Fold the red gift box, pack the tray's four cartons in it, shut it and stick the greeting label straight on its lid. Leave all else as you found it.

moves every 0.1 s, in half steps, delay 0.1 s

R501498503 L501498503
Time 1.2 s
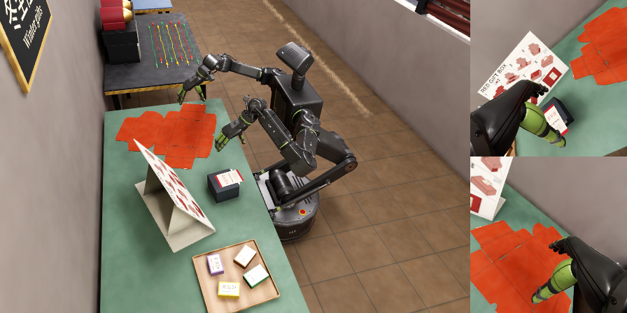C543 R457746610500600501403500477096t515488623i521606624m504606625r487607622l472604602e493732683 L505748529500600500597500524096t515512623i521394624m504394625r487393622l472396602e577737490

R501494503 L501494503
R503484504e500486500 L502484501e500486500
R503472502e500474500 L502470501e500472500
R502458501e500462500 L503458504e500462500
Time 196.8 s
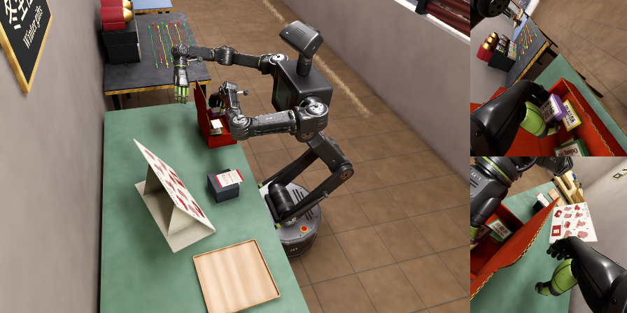C543 R443743614481598493530499405066t515506625i521587625m504587626r487588622l473590609e498721680 L488772626480598494530500405044t516485624i521425626m505426625r488427622l472428609e515725531

L483570493500498500500
L495560497e511546504
L501546498e514552508
L504534497t499491499i500504499m500503499e511538504
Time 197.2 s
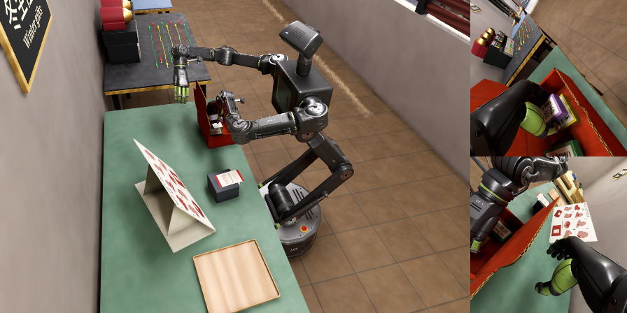C543 R443744614481598493530499405066t515506625i521587625m504587626r487588622l473590609e498721680 L485786625481598494531500405044t516485624i521425626m505426625r488427622l472428609e517733531

L504516497t500497500i500502500m500501500r500501500e505516503
Lt500501500i500499500m500499500r500499500l500499500e503508504
Lt500503500i500496500m500497500r500496500l500496500
Lt500504500i500494500m500495500r500494500l500494500
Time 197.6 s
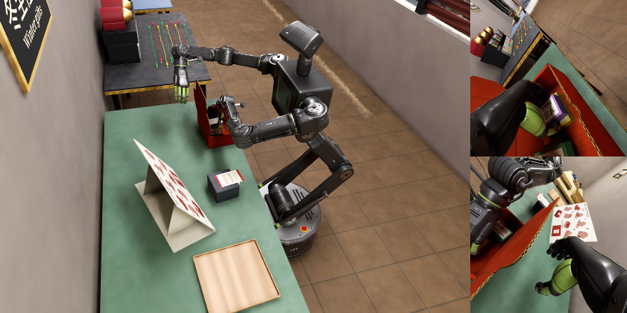C543 R444743614481598493530499405066t515506625i521587625m504587626r487588622l473590609e498721680 L485791625481598494531500405047t516487624i521425625m505425625r488426622l472428609e519738531

Lt499506500i500489500m500492500r500489500l501489500
Lt499503500i500489500m500493500
Li500491500r500495499
Lt499499500i500497500l500496500
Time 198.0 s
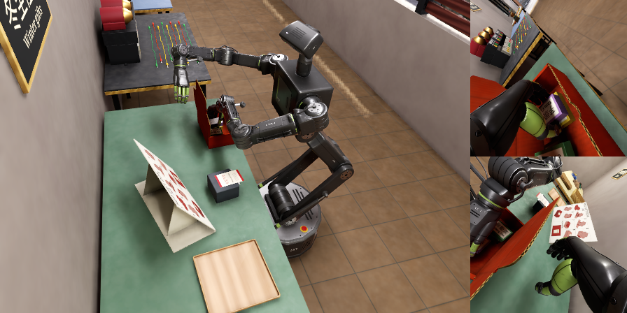C543 R443743614481598493530499405066t515506625i521587625m504587626r487588622l473590609e498721680 L485791625481598493531500405062t516492624i521413625m504417625r488415622l473416610e519738531

Li500502500
Li500504500
hold
hold
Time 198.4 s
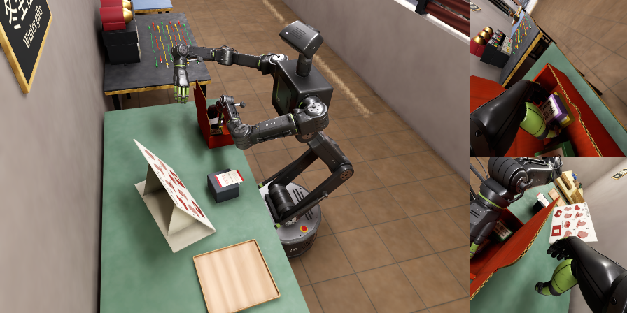C543 R443743614481598493530499405066t515506625i521587625m504587626r487588622l473590609e498721680 L485791625481598493531500405061t515491624i521414625m504416625r488415621l473413610e519738531

L503454499
L503408499
L503388499502498501500
L504390497504492500500t500494500i500506500m500506500r500506500l500505500e483426497
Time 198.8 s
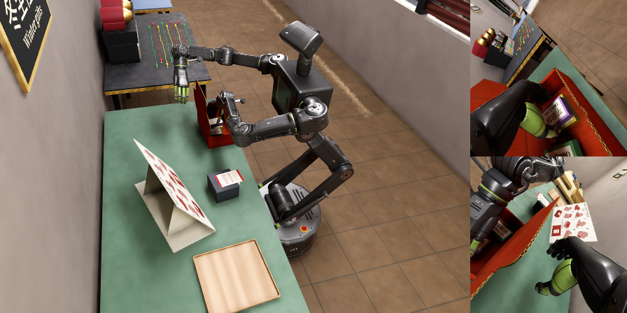C543 R443743614481598493530499405066t515506625i521587625m504587626r487588622l473590609e498721680 L485779625480598494531500405060t515491624i521415625m504416625r488415621l473413610e516731531

L504392497507486499500t500488500i500512500m500512500r500512500l500511500e484406491
L504392497509480500500t500489500i500512500m500512500r500512500e490398490
Re500500500 L504394497512476500500t500494500i500503500m499502500r500506500l500506499e497390494
L502392497513474501500t500497499i500502499m499500500r500505500l500505500e505388491
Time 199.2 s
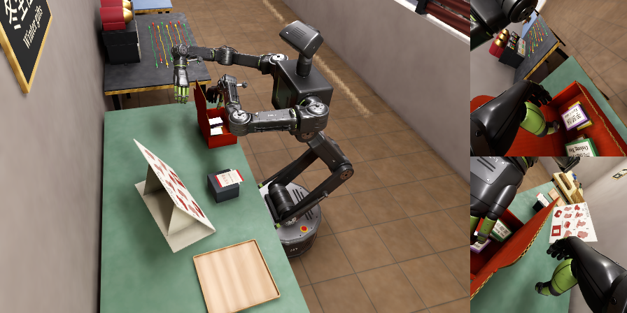C543 R443743614481598493530499405066t515506625i521587625m504587626r487588622l473590609e498720680 L485755625480598497542506409038t515480625i521427626m504428625r488427621l473424610e514709529

L502392497513474501500t500498500i500504500m500503500l500503500e512396495
L504392497513474501500t500499500i500501500m500502500l500502500e520398497
L499394490516472500500t500497500i500502500e525404496
R502496497500502500500t500505500i500493500m500494500r500495500l500496500 L495400476516470500500m500502500e532410484
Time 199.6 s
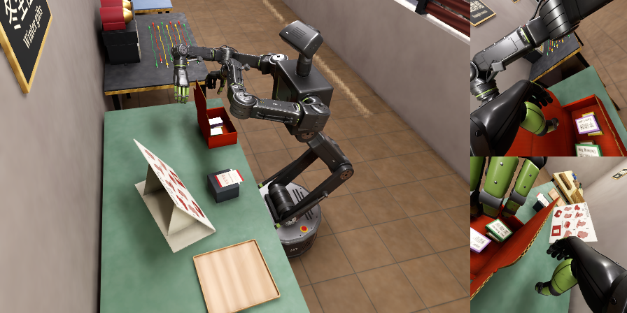C543 R443743614481598493530499405066t515506625i521587625m504587626r487588622l473590609e498721680 L485732625480598503558515420034t515478624i521429625m504428625r488430621l473428609e518687527

R498484483495514497500t500511500i500487500m500488500r500489500l500489500 L484416452516468500500t500497500i500503500m500501500e530436464
R496472470489526496500t500511500i500488500m500488500r500489499l500489500 L472438427515468502500t500499500i500501500m500502500e523468444
R495466465487532495500t500510500i500489500m500488500r500488499l500490500 L464462409515470502500t500497500i500502500e517496429
R494466467488534493500t500509500i500495500m500494500r500495500l500496500 L461476402515472502500t500501500i500499500e517506425
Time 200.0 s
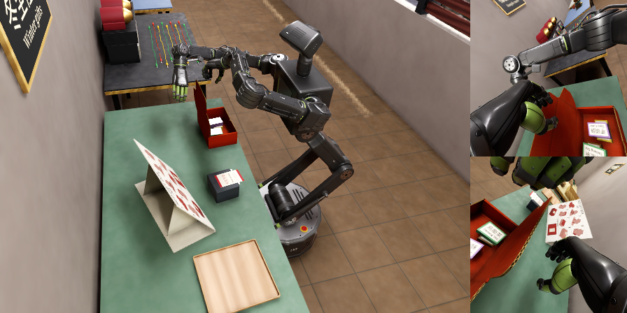C543 R443740610482598490518493402043t515516625i521574625m504575626r487576622l473578609e498720680 L480717613478597510575524438029t515475624i521431625m504430625r488430621l473428609e524678515

R494468467488534493500t500503500i500496500m500496500r500495500l500496500 L459484401513474501500t500501500e520510428
R495468468486532492500t500504499l500497500 L461484402513474501500i500499500
R495468468485532494500t500503499i500498500m500498499 L461484402513472501500
R494466467487534495500t500500499i501500500m500500499 L461482402513472501500
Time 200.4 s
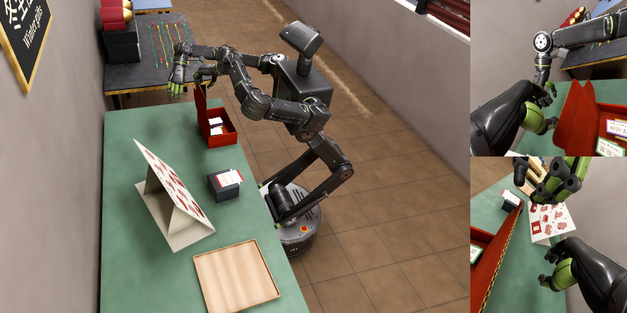C543 R441734604485598485496485401032t515522625i521569625m504570626r487570621l473573609e498719680 L472714595475596515584529455030t515476624i521430625m504431625r488430621l473428609e527680503

R494466467488534493500t500501500 L462482400513474501500
R495468468486532492500m500501500 L462482400513474501500e529516445
R496468466485532494500 L460484400513472501500e529512452
R496468466485534494500i499500500 L459484401513472501500e529512457
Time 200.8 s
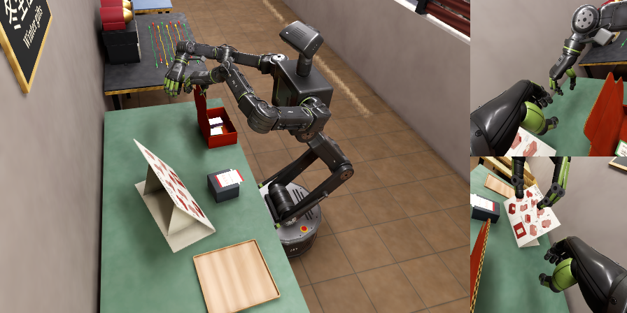C543 R439727596486597478468475409030t515525624i522569625m504569625r487570621l473572609e497718679 L462710572471593520592534479030t515476624i521430625m504431625r488430621l473428609e535684488

R495466468486534492500 L461482402515474502500e527514460
R494466467488534493500 L461482402515474502500
R495466465487534495500t500499500 L461482402513472501500
R495468468485534494500 L461482402513472501500
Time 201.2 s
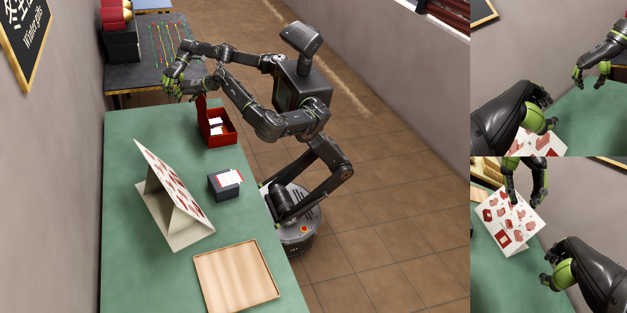C543 R438721589486595472448469420030t515525624i521569625m504569625r487570621l473572609e496715677 L454707553466591523594535498030t515476624i521430625m504431625r488430621l473428609e539686481

R495468468486534492500 L463482403513474501500
R495468468486534492500 L464484409512476502500e517508482
R495468468487532495500e489478475 L480490443508484502500
R497468469487534495500 L495494481
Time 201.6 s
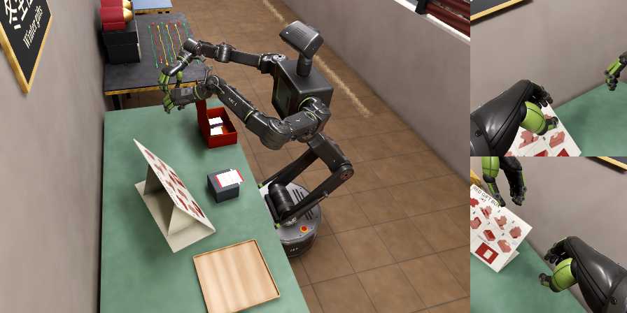C543 R436713581483592466427465442031t515524624i521569625m504569625r487570621l473572609e493711672 L445704531461588526591534522030t515476624i521430625m504431625r488430621l473428609e544689476

R497466469485534494500
R497468469486534492500
R495466468486534492500
R496470470488530493500
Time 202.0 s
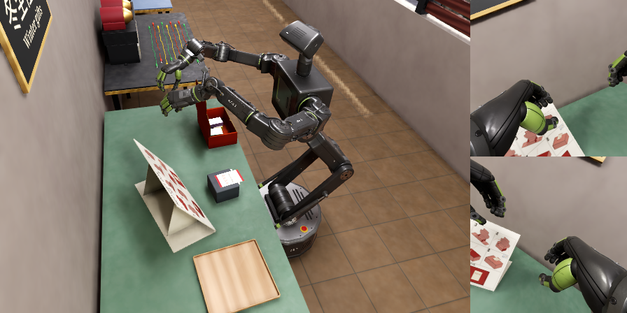C543 R435707575480590461415464462031t515524624i521569625m504569625r487570621l473572609e491708667 L444704530460588525591534523030t515476624i521430625m504431625r488430621l473428609e544689476

R499480481490518497500 L503498499
R501492494
R502496501500502500500
hold
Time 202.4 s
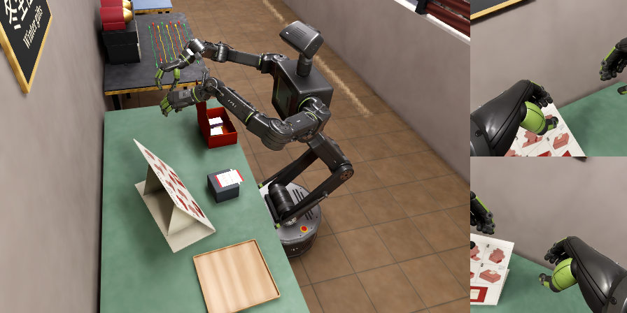C543 R434704570477588459409465477031t515524624i521569625m504569625r487570621l473572609e490706661 L444704530460588525591534523030t515476624i521430625m504431625r488430621l473428609e544689476

hold
hold
hold
L503498502
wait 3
B498498500
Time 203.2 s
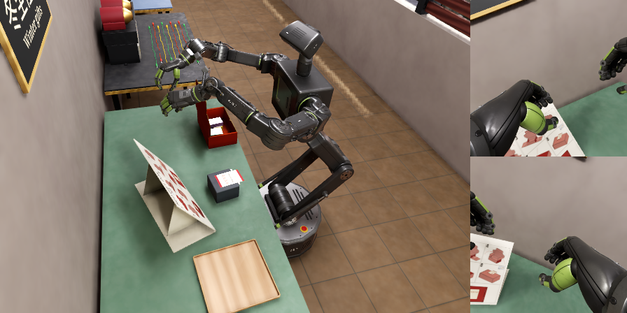C543 R434703570477588459409465477031t515524624i521569625m504569625r487570621l473572609e490705661 L445704530460588525591534523030t515476624i521430625m504431625r488430621l473428609e544689476

B493492501
B486482503
B478472504
B471464505
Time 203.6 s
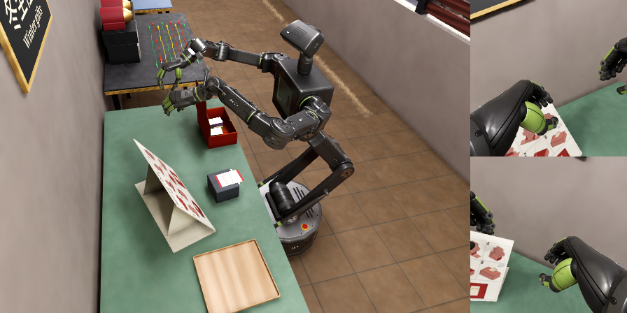C543 R437704576477589459409466476031t515524624i521569625m504569625r487570621l473572609e493705668 L448704535460588526591534524030t515476624i521430625m504431625r488430621l473428609e548688484

B465458505
R504498505 B462453506
B460450507
L499500497 B459449508
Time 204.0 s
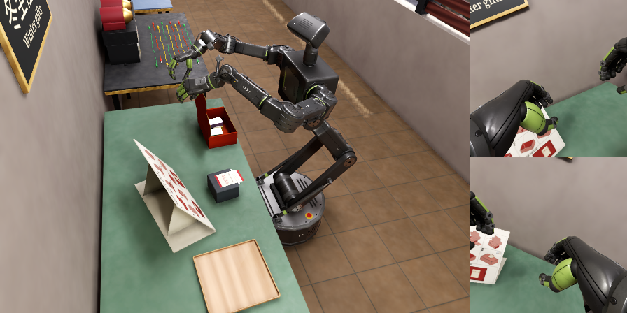C543 R449703598478588458410465475031t515524624i521569625m504569625r487570621l473572609e502706689 L460703558459588524590535525030t515476624i521430625m504431625r488430621l473428609e560688506

B459450507
B461452506
B464455506
B469462506
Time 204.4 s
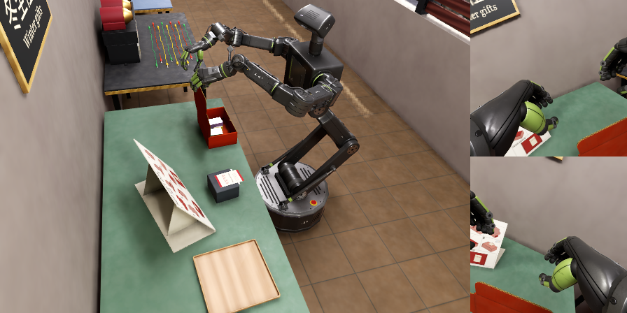C543 R460703620479588458410465473031t515524624i521569625m504569625r487570621l473572609e511706712 L472703580459588523590535527030t515476624i521430625m504431625r488430621l473428609e573689530

B474469504
B481477503
B489486502
hold
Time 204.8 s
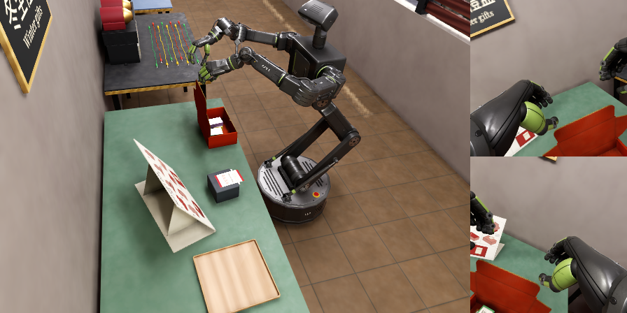C543 R465703630479588458410465472031t515524624i521569625m504569625r487570621l473572609e515706722 L477703591459588523590535528030t515476624i521430625m504431625r488430621l473428609e579689541

hold
hold
hold
hold
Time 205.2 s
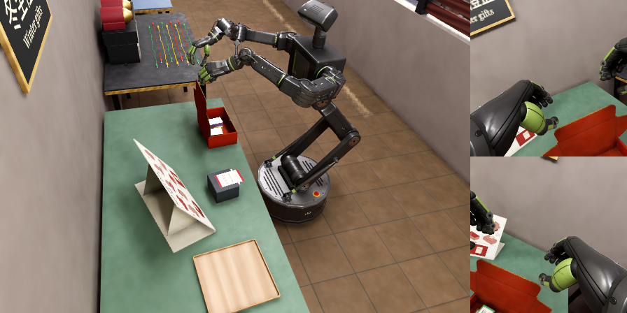C543 R464704629479588458410466472031t515524624i521569625m504569625r487570621l473572609e515706723 L477704590459588523590534528030t515476624i521430625m504431625r488430621l473428609e579689542

hold
hold
hold
hold
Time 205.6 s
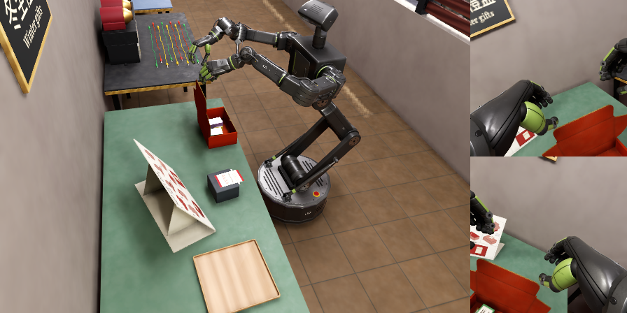C543 R465703630479588458410465472031t515524624i521569625m504569625r487570621l473572609e515706723 L478703591459588523590535528030t515476624i521430625m504431625r488430621l473428609e579688542

hold
R504526497 L504526497
R505556496 L505556496
R503572495 L504572493
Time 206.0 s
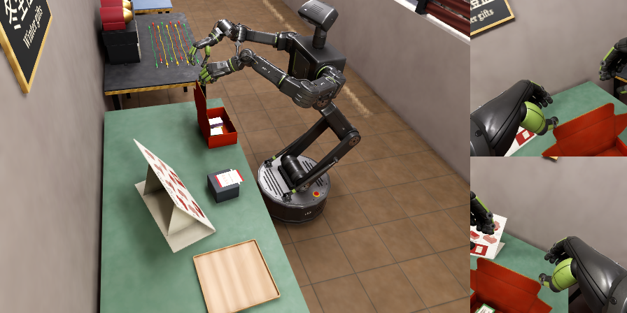C543 R465707630479588458411465472031t515524624i521569625m504570625r487570621l473572609e515707724 L478708590459588523590534528030t515476624i521430625m504431625r488430621l473428609e580690542

R502564497 L504566493
R504538497 L503540495
hold
hold
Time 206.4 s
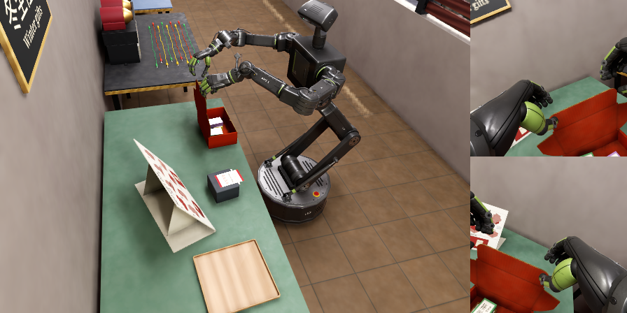C543 R465719629479588458410466472031t515524624i521569625m504570625r487570621l473572609e515714725 L478719589459588523590535528030t515476624i521430625m504431625r488430621l473428609e581697539

hold
hold
R500498500
R496506486500498500500 L491508508500498500500
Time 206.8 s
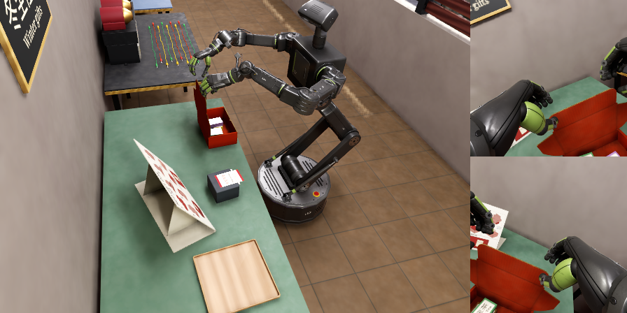C543 R465718629479588458410466472031t515524624i521569625m504570625r487570621l473572609e515714725 L478719589459588523590535528030t515476624i521430625m504431625r488430621l473428609e581697539

R488522464 L474524522e468502523
R486536460 L468538523499498497500
R490542476 L480540514
R498542495500500500500t500504500i500496500m500496500r500495500l500495500 L497540505t500496500i500504500m500504500r500504500l500505500
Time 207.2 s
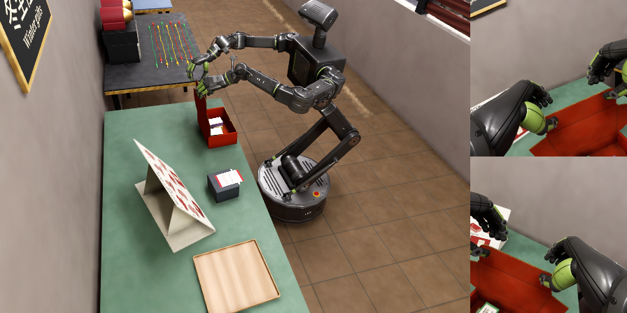C543 R462725622480588458411466471031t515524624i521569625m504570625r487570621l473572609e514717720 L472726592460589522590533529030t515476624i521430625m504431625r488430621l473428609e575698543

R504538500e503520506 L505540503
R505530503t500504500i500495500m500496500r500495500l500495500e502510505 L504530500t500496500i500505500m500505500r500504500l500505500
Rt500503500i500495500m500496500r500495500l500495500e501502503 L503514499t500496500i500505500m500505500r500504500l500505500
R502502501t500503500i500495500m500496500r500495500l500494500 Lt500496500i500505500m500505500r500504500l500505500
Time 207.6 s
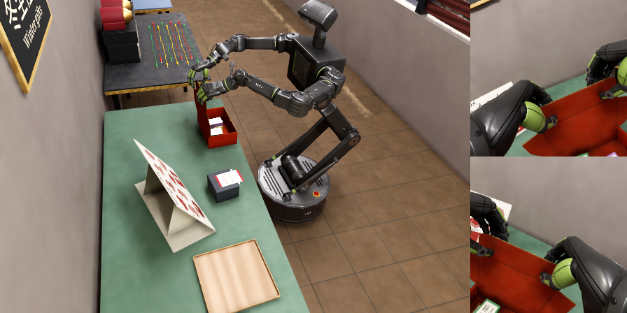C543 R463732622480588458411466471022t515528624i521564625m504565625r487564621l473566610e515720721 L473733592460589522590533529021t515471624i521435625m504436625r488435621l473433609e575702542

Rt500503500i500495500m500496500r500495500l500494500 L502496501t500496500i500505500m500505500r500504500l500505500
R502500501t500503500i500495500m500496500r500495500l500494500 Lt500496500i500505500m500505500r500504500l500505500
Rt500504500i500495500m500496500r500495500l500494500 Lt500496500i500505500m500505500r500504500l500505500
Rt500504500i500495500m500496500r500495500l500494500 Lt500496500i500505500m500505500r500504500l500505500
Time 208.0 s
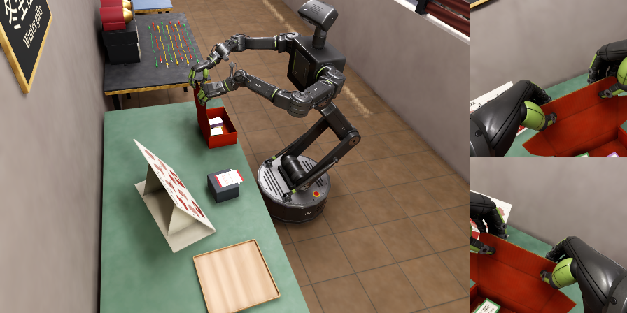C543 R463732622480588458411466471011t515532624i521557625m504559625r487557622l473558610e515720721 L473733592460589522590534529008t515466624i521443625m504443625r488441621l473441609e575702542

Rt500504500i500495500m500496500r500495500l500495500 Lt500496500i500505500m500505500r500505500l500505500
Rt500499500i500495500m500496500r500496500 Lt500496500i500501500m500505500r500505500l500505500
Rm500496500 Lt500496500m500501500r500505500l500503500
R509498505498500508500m500496501 L511500504498500508500r500504500
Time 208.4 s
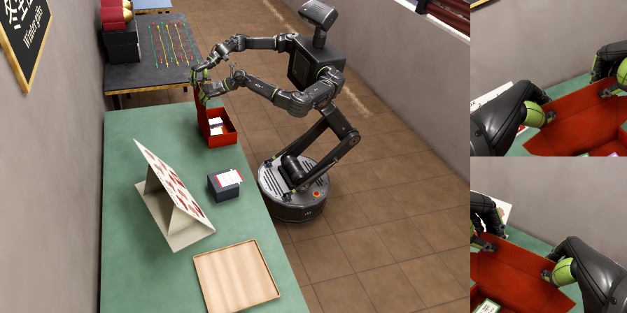C543 R463732622480588458411466471006t515532624i521552626m504554625r487552622l473553610e515720721 L473732592459589522590534529001t515462625i521444626m504447626r488447622l472447609e575702542

R523500508493500524500t500504499i500498499m500501500r500496500l500497500 L525502509493500524500t500497499i500505499m500502499r500506500l500504500
R534504512490500534500t500509498i500496498m500501499 L536506513490500534500t500493497i500508498m500504498r500501499
R539506513488500537500t500513497i500495498m500500499 L541508514489500535500t501489496i499509497m501505498r500503499l501502499
R535508511488500537500i500495498m500498499 L541512514489500535500l502502499
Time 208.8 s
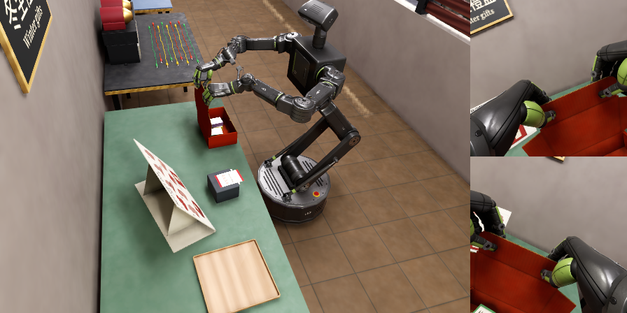C543 R468732624463579452420446474003t516534624i521550625m504554625r487548622l473550610e517727727 L478733594442580517580553526000t516461624i521446626m504448625r487449622l472450610e580709538

R533510511488500537500i499494498l500499499e513530514 L536514513489500535500r501502499l501501500e519550487
R527514509488500537500r501498499e523556520 L530516512489500535500r501502499l501500500e516550493
R521516507488500537500r501497499l501498499 L523518508489500535500l501501500e514556496
R515518506489500535500i500493497 L517520507489500535500e511558501
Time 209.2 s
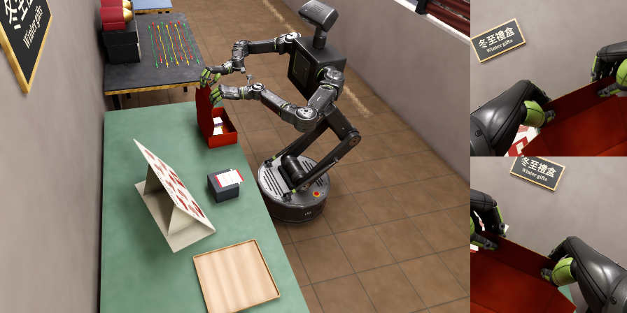C543 R474733626446565446435428478001t516535624i520551625m504552624r488548622l472550609e521734732 L484734596425565511566572522000t516461624i520446626m505448625r488449622l472449610e583717536

R511520504488500537500i500492497r500498499l501499500 L513522505488500537500e511562504
R511522504488500537500 L510524506488500537500e509560508
R510524503488500537500 L510526506489500535500e508554509
R508526502488500537500 L509528505489500535500t500490496l502502499e505550512
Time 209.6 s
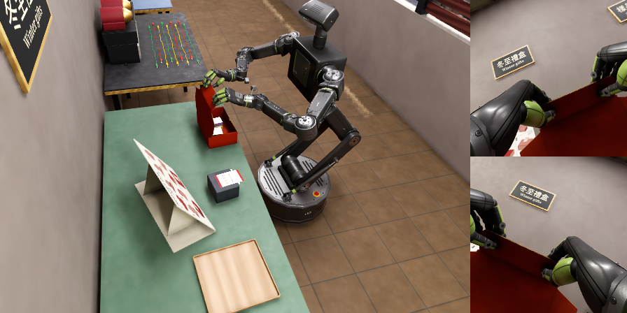C543 R476736627430540441459410486000t516536624i521551625m504552624r487549622l472551610e528749734 L486736597409540506541590513000t516460624i520446626m505448625r488449622l472450610e586731537

R508526502489500535500 L507526504489500535500e501546514
R506526501488500534500 L503528502489500535500e499544518
R504524500487500536500t500509497i499491497m500499500r501496498l501498499 L502526501489500535500e495538520
R505526498490500531500 L501526503490500529500
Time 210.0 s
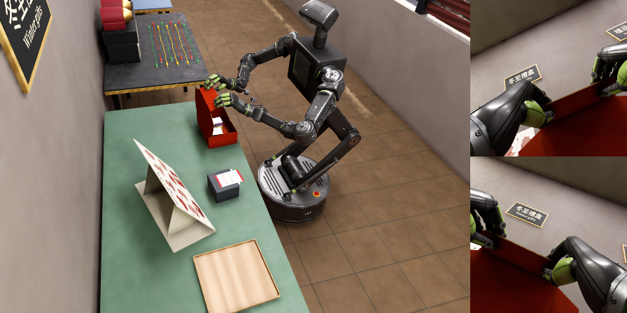C543 R477739627423515439484401495000t516537624i521551626m504552624r487549622l473550610e534758733 L488740597401516503516599505000t516461624i520447625m505448625r488449622l472451609e586739540

R505524498493500521500 L501524503493500521500
R505524498496498511500 L501522503498500512500
R504524500 L503522504i500505499l503500500
R503526499500500500500t501505499i500496499r501498499l501500500 L501524503t500494498i500502499m500502499r500502499l501500500
